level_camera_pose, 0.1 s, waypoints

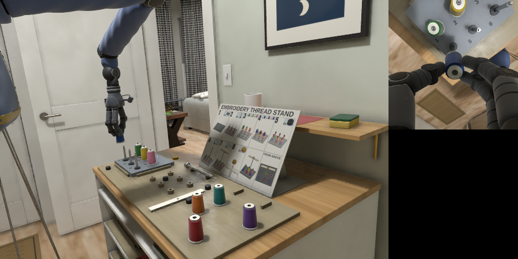R -370 246 1229, 0 100 -1, -20 -2 -98, 24, tips 0 -24 176, 15 23 178, -15 22 177. Camera 422, -2 21 98, 100 8 0
R408562557500600499480498402024t500500500i500500500m500500500

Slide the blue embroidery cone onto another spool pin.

R407563558499600499480499402009t500509497i500492498m500494498
